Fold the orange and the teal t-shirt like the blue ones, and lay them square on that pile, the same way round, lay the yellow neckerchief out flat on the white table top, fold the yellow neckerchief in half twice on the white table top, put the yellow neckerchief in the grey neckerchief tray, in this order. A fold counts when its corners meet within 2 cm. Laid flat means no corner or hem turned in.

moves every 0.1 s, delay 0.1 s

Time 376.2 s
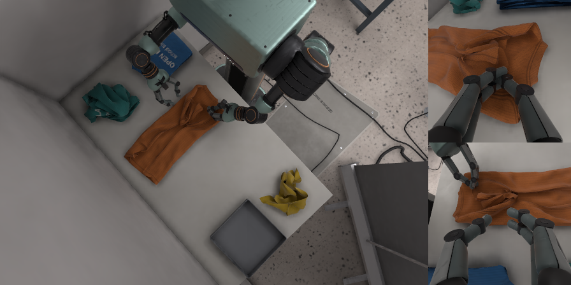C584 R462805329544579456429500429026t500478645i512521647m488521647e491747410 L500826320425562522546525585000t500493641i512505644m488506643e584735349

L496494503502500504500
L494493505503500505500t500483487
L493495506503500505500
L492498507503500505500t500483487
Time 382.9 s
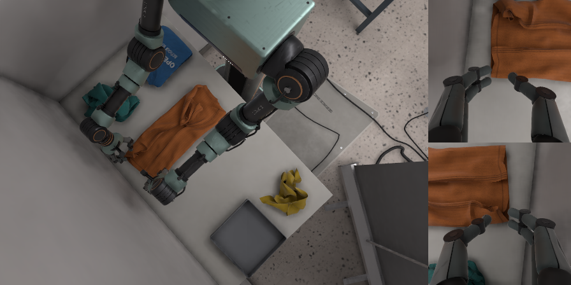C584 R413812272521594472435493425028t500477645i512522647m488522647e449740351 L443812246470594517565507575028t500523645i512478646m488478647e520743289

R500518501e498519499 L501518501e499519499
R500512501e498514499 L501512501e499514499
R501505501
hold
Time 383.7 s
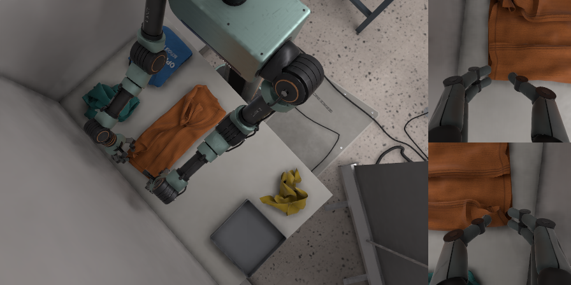C584 R413819272521594472435493425028t500477645i512522647m488522647e449748351 L443818247470594517565507575028t500523645i512478646m488478647e520751289

R499502500 L499502500
R498504499 L498505499
R497508497500500499500 L497510498
R496511496 L495513497
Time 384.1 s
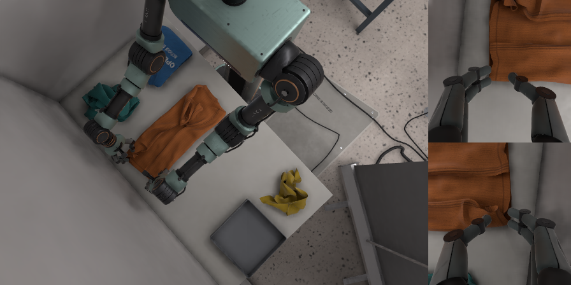C584 R412820272521594473435493425028t500477645i512522647m488522647e448747350 L443820246470594517565507575028t500523645i512478646m488478647e519750288

R495512495501500499500 L495514497
R495511496 L495512497
R496508497 L497509498
R499505500500500500500 L499505499
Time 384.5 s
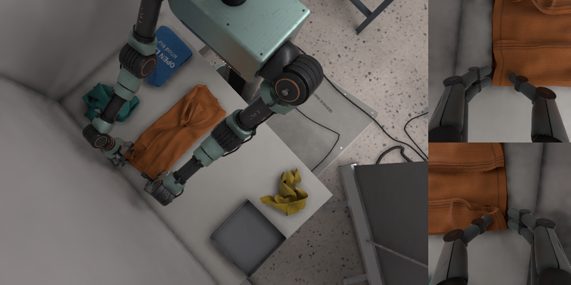C584 R410826270523594474435495425028t500477645i512522647m488522647e442742345 L440826244470594517566507575028t500523645i512478646m488478647e516747284

hold
L501500501
R501499501
hold
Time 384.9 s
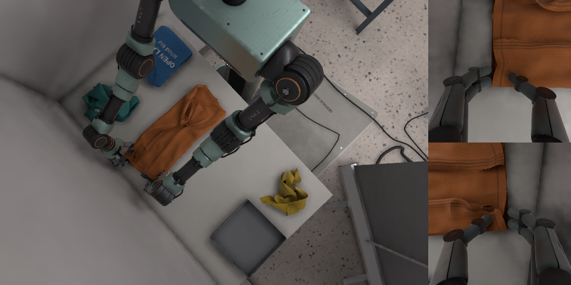C584 R410826269523594474435495425028t500477645i512522647m488522647e440740344 L440827244470594517565507575028t500523645i512478646m488478647e515746283

hold
R501500501 L501500501
R501501501 L500501501
Rt500499500
R501501500
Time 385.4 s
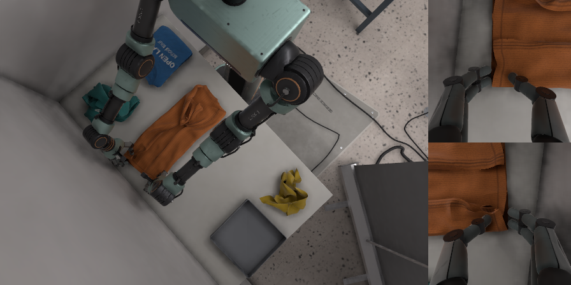C584 R410827269523594474435495425027t500477645i512522647m488522647e440739344 L440827244470594517565507575028t500523645i512478646m488478647e515746283

hold
Rt500499501
hold
L501501501
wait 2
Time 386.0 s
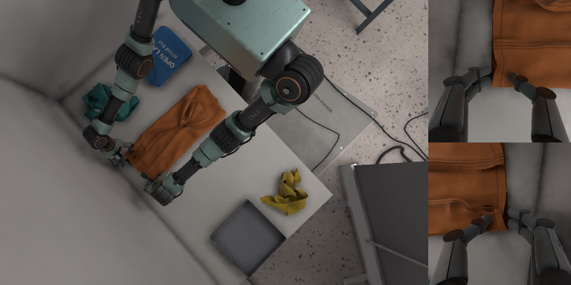C584 R410827269523594474435495424028t500477645i512522647m488522647e439739343 L440827244470594517565507575028t500523645i512478646m488478647e515746283

Rt500505500i500495500m500495500 Lt500496500i500504500m500505500
R502501502 L501501502
R503501503t500505500i500495500m500495500 L502501503m500505500
R503501503t500505500i500495500m500495500 L502501503t500496501i500504501m500505500
R503501503t500504500i500495500m500495500 L502501503t500497501i500504501m500505500
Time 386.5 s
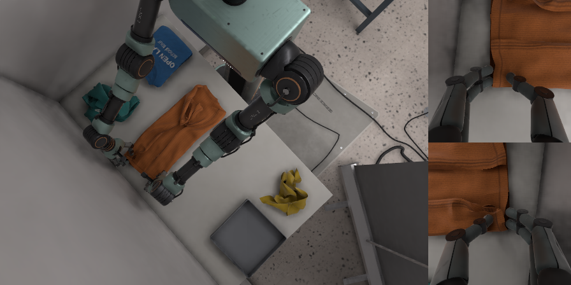C584 R410827270523594474435495424020t500481645i512518647m488518647e440740344 L440827245470594517565507575020t500519645i512481646m488482647e515746283

Rt500504500i500495500m500495500 L502501503t500496501i500504500m500505500
R503502503t500504500i500495500m500495500 L502501503t500495500i500506500m500506500
R503502503t500504500i500495500m500494500 L502502503t500495500i500506500m500506500
R503502503t500504501i500494500m500494500 L502502503t500495500m500506500
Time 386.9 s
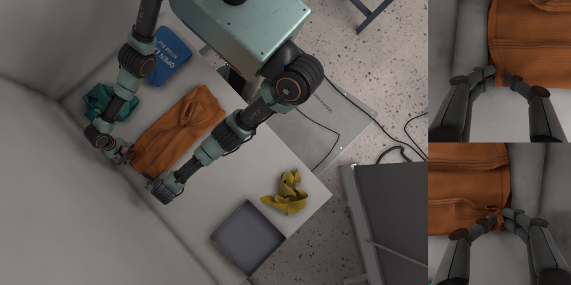C584 R411827270523594473435494425011t500485645i512513647m488514647e441741345 L441827245470594517565507575011t500514645i512485647m488487647e516747284

R504502504t500504501i500494500m500494500 L503502503t500495500i500506499m500506499
Rt500505500i500494500m500494500 L503502504t500495500i500506499m500506499
R504503504t500506500i500494500m500494500 L504502504t500495500i500506500m500506500
Rt500506499i500493499m500493499 L503502504t500495500i500506500
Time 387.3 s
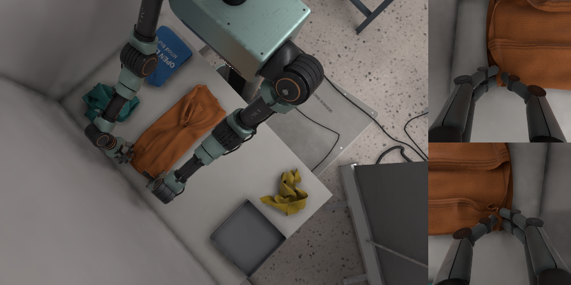C584 R411827271522594473435494425002t500489646i512508647m488509647e442742346 L441827246469594517565508575002t500510646i512491647m488491647e517748285

R504503504t500502499i500493499m500492499 Li500506499m500507499
R503503503m500494498 Lt500499499i500508499m500509498
R503503503t500512494i500489495m500490495 Lt500489495i500509496m500511495
Rt500524488i500482490m500482491 Lt500478488i500517491m500519491
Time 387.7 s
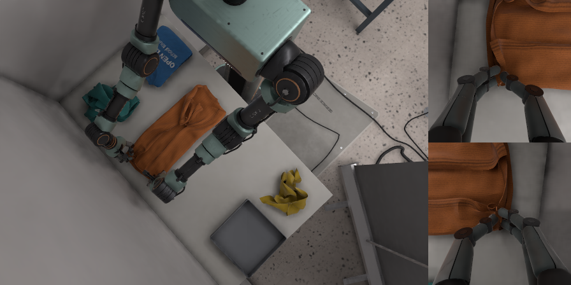C584 R412826271522594473435494425000t500489647i512505649m488508648e443743347 L441827246469594516565508575000t500509647i512493648m488491648e517748286

Rt500533481i500475485m500475486 Lt500469481i500524486m500525486
Rt500531481 Lt500469480i500524486m500525486
Lt500471481
hold
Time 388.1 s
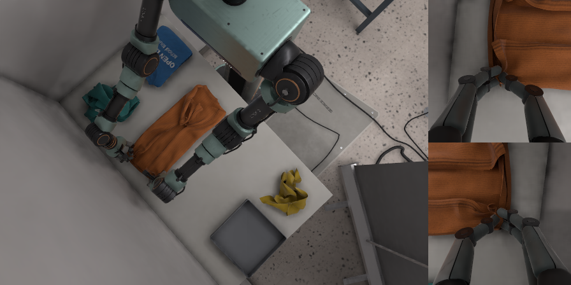C584 R412827271522594473435494425000t500492645i512504648m488506647e443743347 L441827246469594517565508575000t500506646i512495647m488494647e517748286

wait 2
R502499503 L502499502
R502495503500500499500 L503496503501500500500
R503488504499500498500 L503488503502500501500
R503481505498500497500t500527484i500478487m500478488 L504480504502500501500t500476486i500519490m500520490
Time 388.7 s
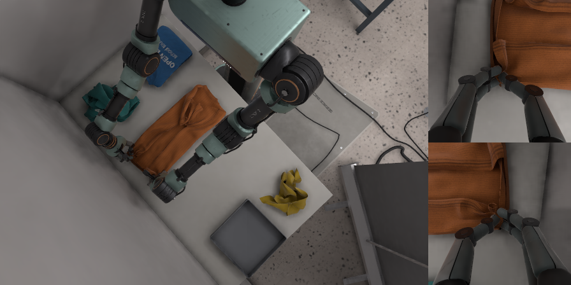C584 R412826272523593473435495425000t500492645i512504648m488506647e444744347 L442826247469594518565507575000t500506645i512495647m488494647e518749286

R506474507498499496500t500522488i500482490m500483491 L506473505503500501500t500482491i500515493m500515493
R507468509497499496500t500516492i500487493m500488494 L507468508504500502500t500485493i500512495m500512495
R509467511496500495500m500487494 L509466509504501502500t500484492i500513494m500514494
R511468513496500495500t500519490i500484492m500485493 L511467510503501503500t500481490i500515492m500516492
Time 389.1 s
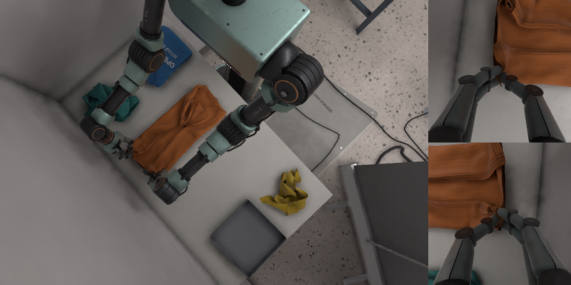C584 R414815274528591470435495424000t500492646i512504648m488506647e447748352 L444815249467592522565505576000t500507646i512495647m488494647e521751290

R512469514495500496500t500522488i500482490m500482491 L512469511502501504500t500478488i500517491m500518491
R514470515493500497500t500524486i500479489m500480490 L513470513502502505500t500476485i500520489m500520489
R515471516493501498500t500527484i500477487m500478488 L515471514501502506500t500473483i500521488m500522488
R516472518493501498500t500529482i500475486m500476487 L516472515501502507500t500471481i500523486m500524486
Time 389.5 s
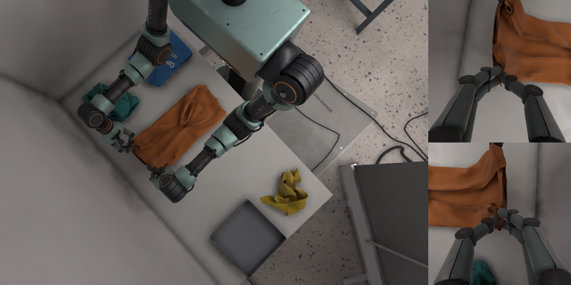C584 R419802280532587462434492425000t500492645i512504648m488506647e453753360 L449802254462589525566507574000t500506646i512495647m488494647e526755295

R517474519493500497500 L518475517501502507500
R519477520493500497500 L518476518501502506500i500523487
R521480521493500498500 L520480519500502506500
R522483522493501499500 L521483520500502507500
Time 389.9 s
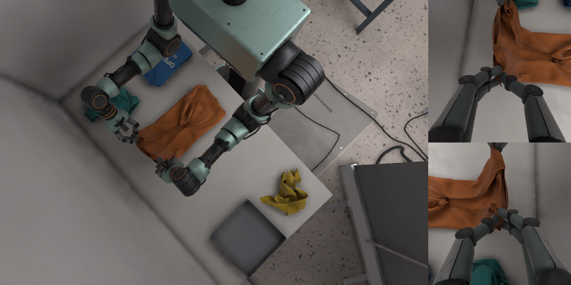C584 R426792287534582454433487427000t500493645i512504647m488506647e459758370 L456792260455585526567513573000t500506645i512496647m488494647e534758301

R523485524493500500500 L523485522499502507500
R523487525493500501500t500526484i500478487m500479488 L523487523498502506500
R524488526493500502500t500525485i500478488m500479489 L524488524498502506500t500473483i500521488m500522488
R525490526494500502500t500523487i500481489m500481490 L524490524498502506500t500478487i500518491m500519491
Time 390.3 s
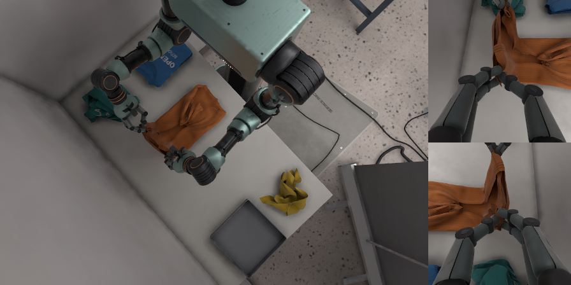C584 R435786297533577446433479429000t500493645i512504647m488506647e469761382 L465786269448581525567521571000t500506645i512496647m488494647e545760310

R525492525494500502500t500517491i500485492m500486493 L524492524498502506500t500483491i500514493m500515493
R525494525494501502500t500515493i500487494m500488495 L524494524498503506500t500485493i500511495m500512495
R526497526494501502500 L525497525498502506500m500512494
R526499526495500502500 L524499524498502505500
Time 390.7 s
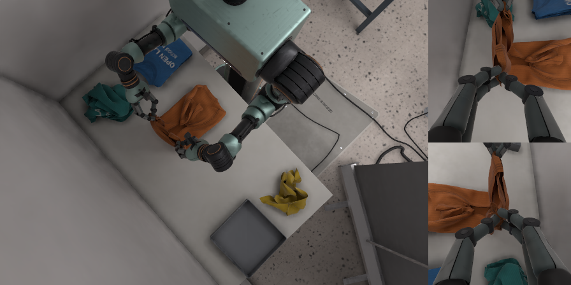C584 R445783307530573439433471432000t500492646i512505648m488507647e481760395 L474783279442577525567529568000t500507646i512495647m488494648e557760321

R526503526495500502500t500515493 L525503525497501504500
R525507525496501502500 L524507523497501503500
R525511524497501503500 L523511523497501503500
R525513523497501503500 L523513523497501503500m500513494
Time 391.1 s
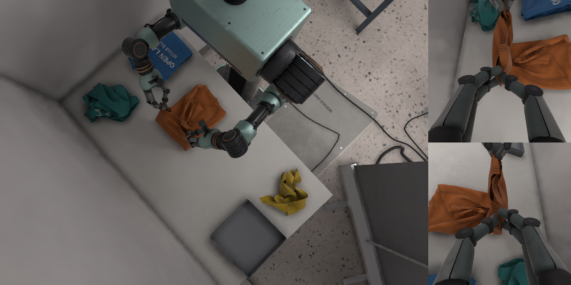C584 R456785318527570434433464435000t500492646i512505648m488507647e495754409 L484785289438575522567536566000t500507646i512495647m488494647e570756333

R524515522496501503500 L523515522497501503500
R523516522496501502500 L522517521497501503500
R522517522497501502500 L521517521496501503500
R521519522497501503500 L521518521496501502500
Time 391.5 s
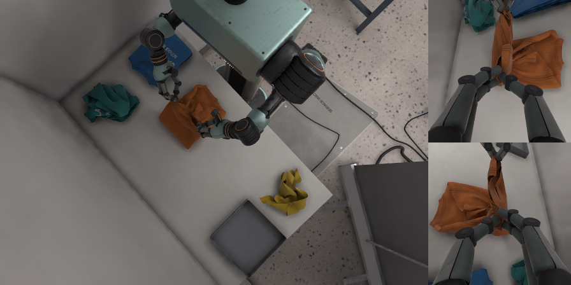C584 R465791327524567430434459438000t500492646i512505648m488507647e508744420 L493791298435573520566542563000t500507646i512495647m488494647e582747344

R521520521498501503500 L519520519497500501500
R520521520498501502500 L518522518497500501500
R519523518499501502500 L518524518497500501500
R518525517499500502500 L517524517497500501500
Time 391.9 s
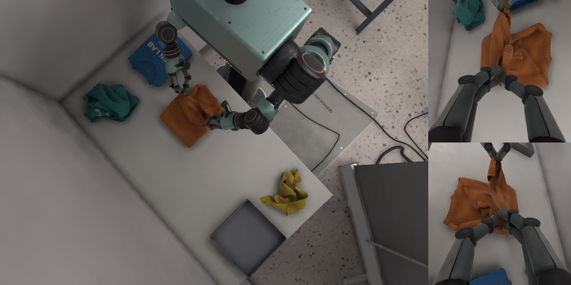C584 R474799335520566428434454440000t500492646i512505648m488507647e516734428 L501800306433573517565546560000t500507646i512495647m488494647e590738352

R517527516499501503500 L516526516497499501500
R516528516 L515527515497499501500
R515528514499501502500 L514528514497500500500
R513528512499501502500 L513528512498500499500
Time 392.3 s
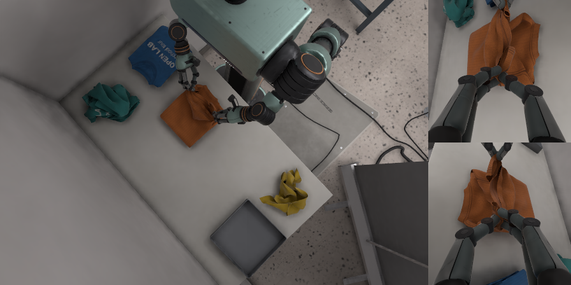C584 R481811342517566426435451441000t500492646i512505648m488507648e519729430 L508811313432572513564550559000t500507646i512495647m488494647e594731357

R510525509500501502500 L510525509
R507521506 L507521506499499499500
R504514503501500500500 L503515503
R501509502 L501509502
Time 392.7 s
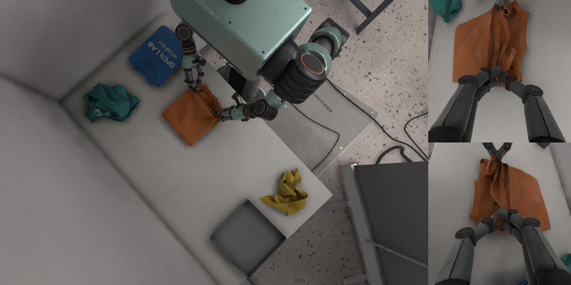C584 R485821346515565426436449442000t500492646i512505648m488507648e519729430 L512820316433573511564550558000t500507646i512495647m488494647e594731357

R500504501501500500500 L500503500
L500501500
hold
hold
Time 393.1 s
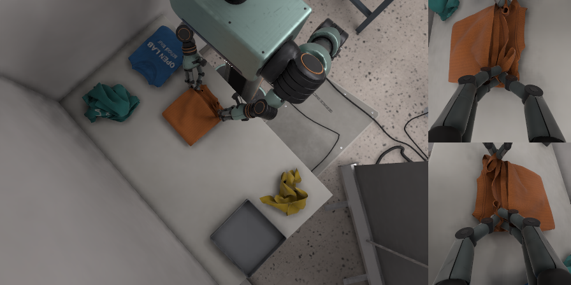C584 R485822346515566426436450442000t500492646i512505648m488507648e518730430 L512822317433573511564550558000t500507646i512495647m488494647e594731357

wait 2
R499500498 L499500499
L498500498
hold
R499500499
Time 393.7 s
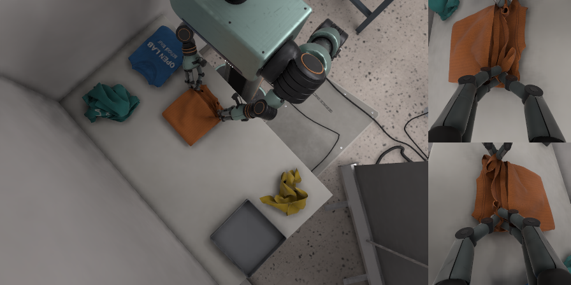C584 R485822346515566427436450442000t500492646i512505648m488507648e518730430 L512822316433573511564550558000t500507646i512495647m488494647e593732357

hold
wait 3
R501500501 L501501501
R502501502 L503501502
R503502503 L503501503
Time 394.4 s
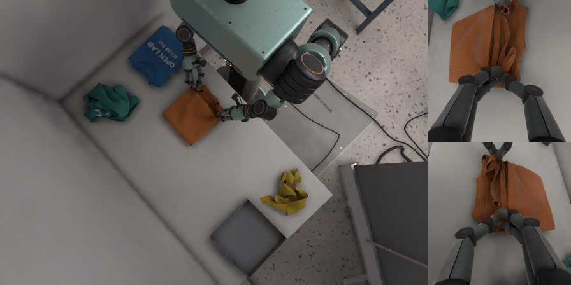C584 R485822346515566427436450442000t500492646i512505648m488507648e518730430 L512822316433573511564550558000t500507646i512495647m488494647e593732357

R503502503 L503501503
R504501503 L503502503
R503501503 L503502503
R502501502
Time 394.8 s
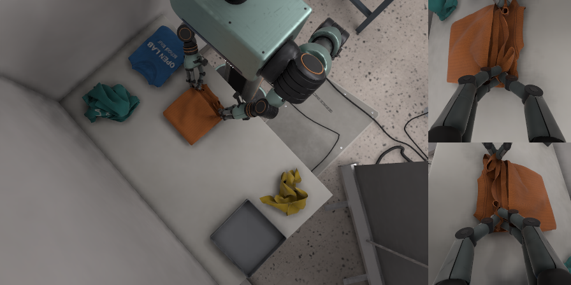C584 R486823347515566426436450442000t500492646i512505648m488507648e518730430 L513823318433573511564550558000t500507646i512495647m488494647e594731357

hold
hold
hold
R500499500t500512494i500490495m500490495 L501499500t500488494i500509496m500510495
R501499501t500500498i500502498m500501498 L502499501t500500497i500497498m500499497
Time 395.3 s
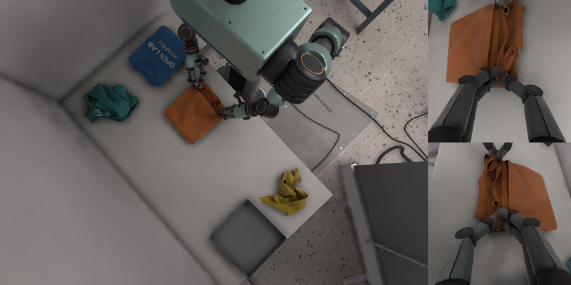C584 R487823348515566427436450442000t500492646i512505648m488507648e519729430 L514823318433573511564550558000t500507646i512495647m488494647e594730357

R502499501t500486500i500515499m500514499 L502499502t500514499i500484499m500486499
R502499501t500482500i500520499m500518499 L502499502t500519500i500480500m500482499
R502499502t500481501i500520500m500518500 L501499501t500520501i500480501m500481500
R501499502t500490500i500511500m500510500 L501499501t500511500i500490500m500490500
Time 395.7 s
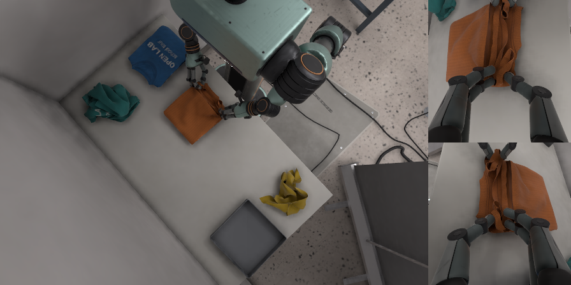C584 R488823349515566427436450442022t500480646i512518647m488519646e519728431 L515823319433573511564550558022t500520645i512481646m488481646e595730358

R501499501t500497500m500504500 L501498501t500504500i500496500
R501498501 L502498501
R502498502 L502499501t500499500m500501500
R502499502 L502499502
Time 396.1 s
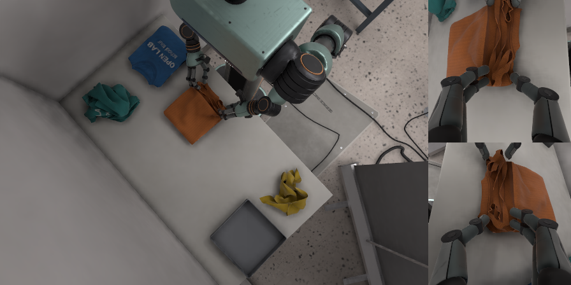C584 R489822349515566427436450442035t500474646i512525647m488525646e520728431 L516822320433573511564550558036t500527645i512474647m488474646e596729358

R501498501 L501498502i500501500
R501497501 L501496501
R501494502 L502494500
R501491503 L503492500
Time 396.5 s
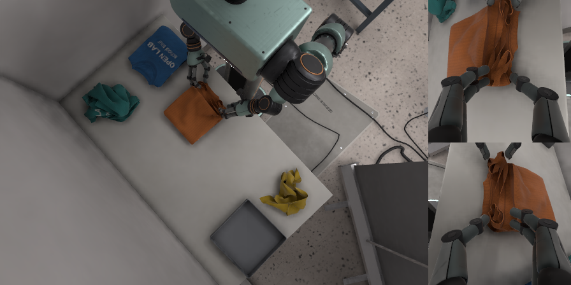C584 R490822350515566427436450442034t500474646i512525647m488525646e520726432 L517821321433573511564550558034t500526645i512475647m488475646e596728359

R500489502502500497500 L502490500503500498500
R498490501505500494500 L501490499505500495500
R497491500508500492500 L500491497508500492500
R496493499509500490500 L498492496510501491500
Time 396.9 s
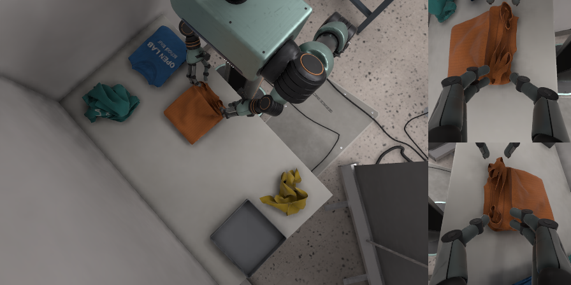C584 R490818351518569430433456440034t500474646i512525647m488525646e521724433 L518818321436576514566544560034t500526645i512475647m488475646e597726359

R495494497509500489500 L497494495510501490500
R494494497510500489500 L496494494510500490500
R493494497510500490500 L496495494510500490500
R493495497509500490500 L495495494510501490500
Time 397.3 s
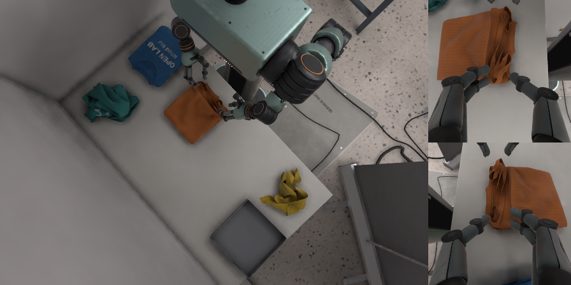C584 R488815351529574439428475435034t500474646i512525647m488525646e519727432 L517815319447581526571526565034t500526645i512475647m488475646e596730356

R494496497508500491500 L495495494509501491500
R494497497506500492500 L496496495507500493500
R495497497504500495500 L497498496505500495500
R497498498503500497500 L498498497503500497500
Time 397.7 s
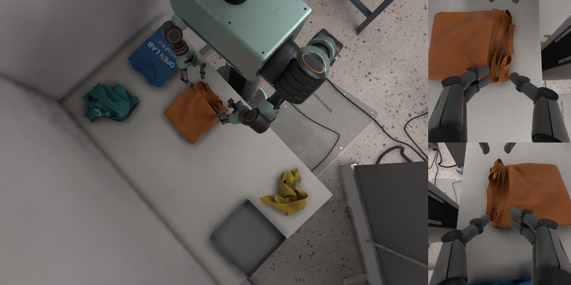C584 R486814350538576447426490433034t500474646i512525647m488525646e515733431 L516814317457583536574510567034t500526645i512475647m488475646e592737351

hold
hold
hold
R501501500t500496500i500504500m500504500 L499502501500500501500t500504500i500496500m500496500
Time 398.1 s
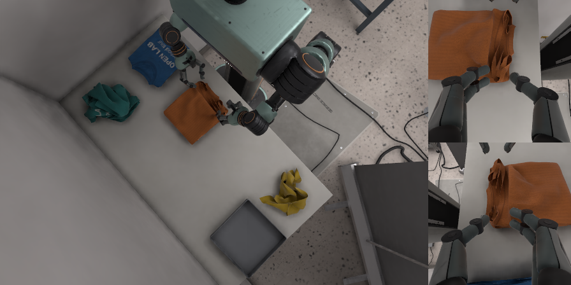C584 R486813350539576448426493433034t500474646i512525647m488525646e514734430 L516813317458583537574507567034t500526645i512475647m488475646e591739350

R501503500499500501500 L499504502500500502500
R503507499497500502500i500503500 L498507504499500503500
R505510499495499504500 L498510505497500505500
R506512500494500505500 L498512506497500506500
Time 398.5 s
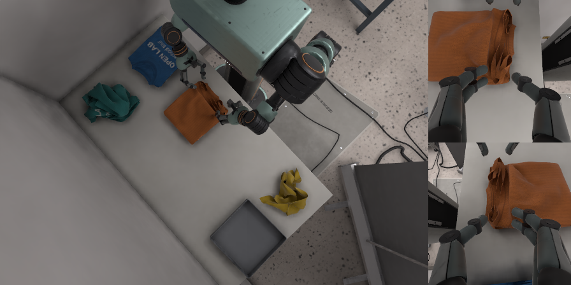C584 R486816350537576446426489433042t500470646i512529647m488529647e514734430 L515816318455582536574511567041t500530645i512472647m488472646e591739350

R505512500495500505500 L499513505497501506500
R503513500495500505500 L499513504497501506500
R502513499495500504500 L500514502497500505500
R501514500497500503500 L500514501498500503500
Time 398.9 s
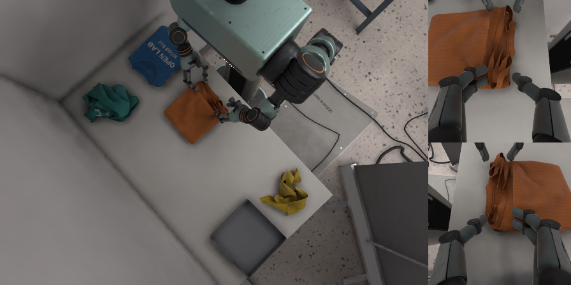C584 R488821350532574441428479434042t500470646i512529647m488529647e516733429 L514821320449579533573520565042t500530645i512471647m488471646e591737352

R499513500 L499513500499500501500
R499510500 L499509499
R499506500 L499506499
R500504500 L500504499
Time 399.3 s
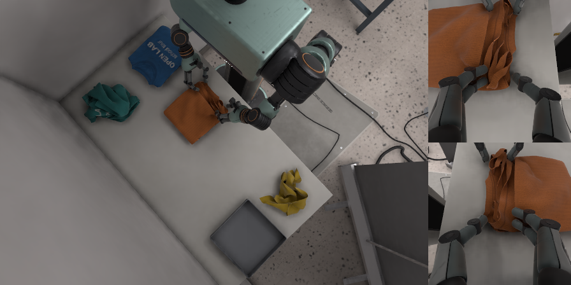C584 R488826350531573439428476435042t500470646i512529647m488529646e515734429 L514826320447579532573522565042t500530645i512471647m488471646e591738351

R500504500 L500503500
Rm500499500 L500503500m500500501
R499502499 Lm500500501
Lt500501501
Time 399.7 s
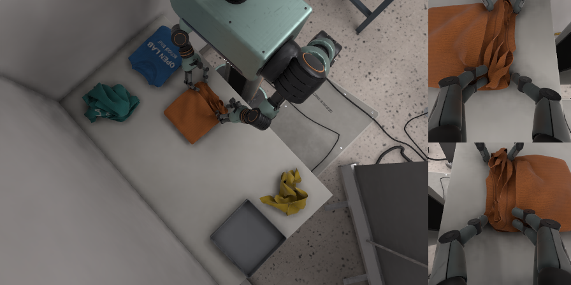C584 R489826350531573439428476435042t500471645i512529647m488530646e514734429 L515826320447579532572522565041t500529645i512471647m488470647e591739350

Lt500502501
Rt500499500m500498500
Lt500502501
L499502499
Rt500499501 Lt500503501m500501500
Rm500497501 L500502499t500503501
Rt500498501
Rm500497500 Lt500503501
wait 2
L500502500
Rt500505500i500495500m500494500 Lt500496501i500505500m500506500
L499502499t500495500
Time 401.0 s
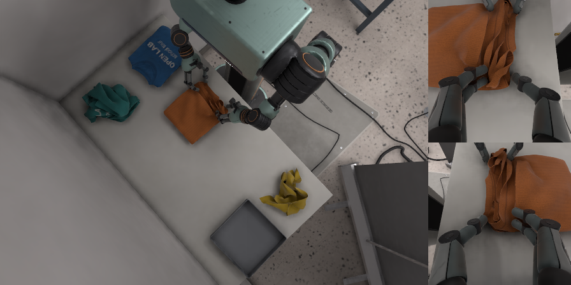C584 R488826350531573439428477435042t500470646i512529647m488529647e514735429 L515826320447579532572522565041t500529645i512471647m488471647e591739350

Ri500495500 Lt500495500i500505500
R500502499t500505500i500495500m500497499 Lt500494500i500505500m500506500
R500502499t500505500i500495500m500499499 Lt500495500i500505500m500506500
Rt500505500i500495500 Lt500495500i500505500m500506500
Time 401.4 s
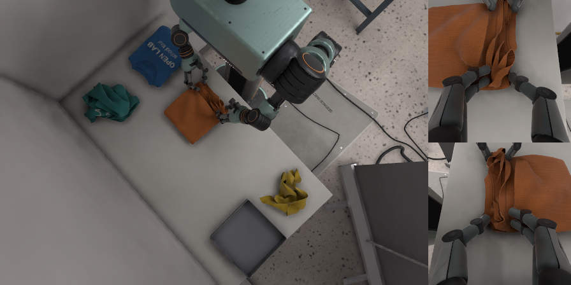C584 R488826349531573439428476435032t500476646i512523647m488527647e514735429 L514826319447579532572522565030t500523646i512477647m488475647e591739350

Rt500505500i500495500 Lt500494500i500505500m500506500
R501502499t500505500i500495500m500500501 L500502501t500494500i500505500m500504499
Rt500505500i500495500 Lt500494500i500505500m500502499
Rt500505500i500495500 Lt500494500i500505500
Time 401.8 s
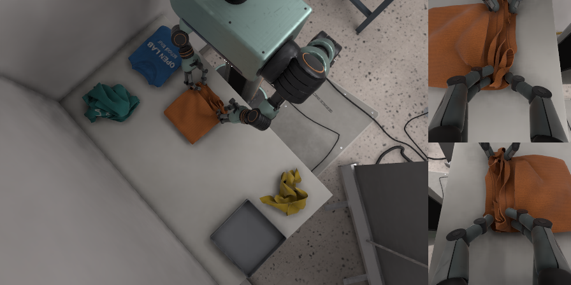C584 R488827349531573439428476435024t500482646i512517647m488528646e514735429 L514826319447579531572523565021t500517646i512483647m488476647e591739350

Rt500505500i500495500 Lt500494500i500505500
Rt500505500i500495500 Lt500494500i500505500m500501500
R500502499t500505500i500495500 Lt500494500i500506500
Rt500505500i500495500 Lt500494500i500506500
